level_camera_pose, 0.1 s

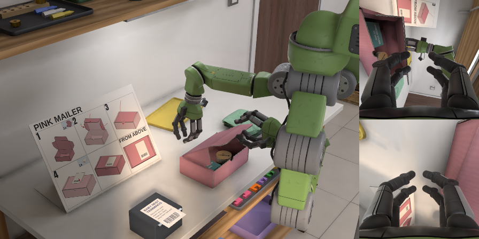R 19 922 1534, -17 99 -3, 75 11 -65, 14, tips 19 -15 147, 18 15 147, -18 15 146, -18 -15 146. L 203 784 1364, -76 17 63, -13 -99 11, 37, tips 18 26 146, 18 -27 146, -18 -27 146, -18 26 147. Base. Camera 993, 0 48 88, 100 0 0
R505731634483599497575511435014t500500500i500500500m500500500r500500500 L551696591424517563487401511037t500500500i500500500m500500500r500500500 B500500500

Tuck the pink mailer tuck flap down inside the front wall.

R506739632483599496577511437014 Li500499501m500497501
